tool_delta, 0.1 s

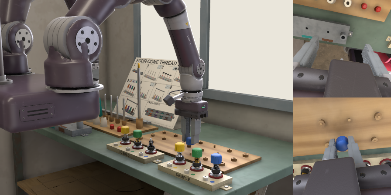R 136 329 1142, 0 100 0, 70 0 -71, 26. L -231 195 1446, 0 100 0, 65 0 -76, 94. Base. Camera 385, 0 17 99, 100 1 0

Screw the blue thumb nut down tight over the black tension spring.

R464473483500500479475 L500500500 B500500500
